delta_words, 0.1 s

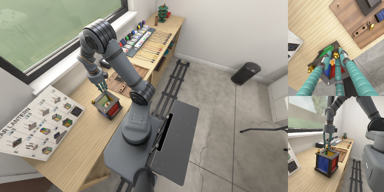R -304 663 461, 1 100 -1, 41 1 91, 31. Base. Camera 838, 0 85 53, 100 0 0

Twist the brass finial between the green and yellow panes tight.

R right 0 ccw 7 tipleft 1 B500500500
